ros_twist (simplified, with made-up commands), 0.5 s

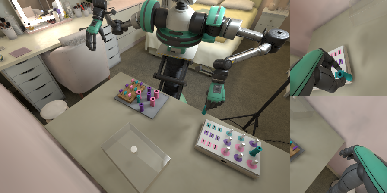R 382 -404 306, 0 0 -100, 100 0 0, 96, tips 15 -12 123, 21 106 124, 4 106 125, -13 107 122, -28 104 102. L 468 299 141, -2 0 -100, -99 -16 2, 8, tips 15 -30 124, 16 -60 125, 7 -45 63, -10 -42 56, -22 -42 51. Base. Camera 1023 209 719, -62 -30 -73, -42 91 -2

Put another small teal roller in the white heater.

right_twist: {linear: {x: 0.000, y: 0.000, z: 0.000}, angular: {x: 0.00, y: 0.00, z: 0.00}}
right_gripper: {position: 0.096}
right_thumb: {thumb_x: 0.000, thumb_y: 0.000, thumb_z: 0.000}
right_index: {index_x: 0.000, index_y: 0.000, index_z: 0.000}
right_middle: {middle_x: 0.000, middle_y: 0.000, middle_z: 0.000}
right_ring: {ring_x: 0.000, ring_y: 0.000, ring_z: 0.000}
right_little: {little_x: 0.000, little_y: 0.000, little_z: 0.000}
left_twist: {linear: {x: 0.059, y: 0.230, z: 0.038}, angular: {x: -0.01, y: 0.00, z: 0.49}}
left_gripper: {position: 0.000}
left_thumb: {thumb_x: 0.000, thumb_y: 0.000, thumb_z: 0.000}
left_index: {index_x: 0.000, index_y: 0.000, index_z: 0.000}
left_middle: {middle_x: 0.000, middle_y: 0.000, middle_z: 0.000}
left_ring: {ring_x: 0.000, ring_y: 0.000, ring_z: 0.000}
left_little: {little_x: 0.000, little_y: 0.000, little_z: 0.000}
cmd_vel: {linear: {x: 0.000, y: 0.000}, angular: {z: 0.000}}
